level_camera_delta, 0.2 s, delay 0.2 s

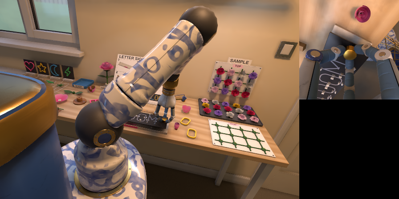R 117 491 696, 0 100 0, -25 0 -97, 20, tips 0 -17 146, 17 9 146, -15 10 146. Base. Camera 550, 4 48 88, 100 -8 0

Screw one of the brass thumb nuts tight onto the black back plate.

R501500501500580500485t500514493i479488488m521488487 B500500500
